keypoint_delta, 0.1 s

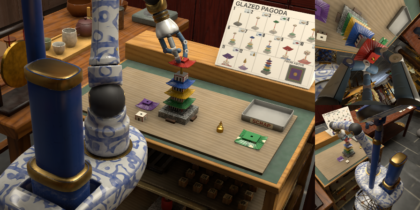R 106 721 1612, 42 87 -26, 78 -49 -39, 30, tips 0 16 116, 27 12 151, -21 10 149. Base. Camera 1777, 2 50 87, 100 -4 0

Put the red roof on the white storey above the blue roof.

R500503500512493493488508505t500500501i491498498m507499498 B500500500
